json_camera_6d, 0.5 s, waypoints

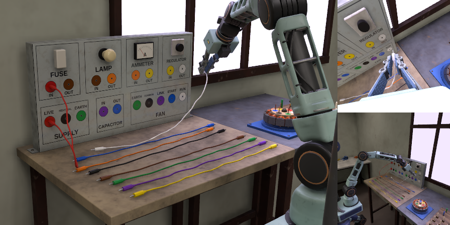R 130 -160 1562, -29 50 82, 92 -8 37, 11. Base. Camera 504, 2 -96 -28
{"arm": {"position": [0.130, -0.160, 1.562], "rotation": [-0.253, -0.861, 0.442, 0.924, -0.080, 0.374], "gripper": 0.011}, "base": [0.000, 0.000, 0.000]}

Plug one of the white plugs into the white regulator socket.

{"arm": {"position": [0.098, -0.178, 1.603], "rotation": [-0.457, -0.834, 0.310, 0.742, -0.165, 0.650], "gripper": 0.000}, "base": [0.000, 0.000, 0.000]}
